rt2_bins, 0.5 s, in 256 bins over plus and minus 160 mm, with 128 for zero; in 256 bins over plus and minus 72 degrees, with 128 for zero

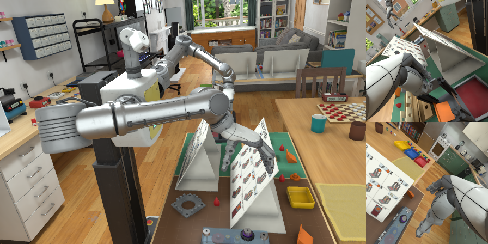R 496 -402 330, 0 0 -100, 100 8 0, 104, tips 9 -10 133, 25 112 135, 6 113 135, -11 113 131. L 422 349 170, -1 -9 -100, 1 100 -9, 0, tips 17 -42 134, 26 -58 136, 7 -57 135, -11 -47 60. Base. Camera 459 -1068 769, -18 90 -40, 98 16 -8

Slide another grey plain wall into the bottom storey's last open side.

0 128 128 128 128 128 128 0 128 128 128 128 128 128 128 128 128 128 128 128 128 127 75 128 128 128 255 128 128 128 128 128 128 128 128 128 128 128 128 128 128 128
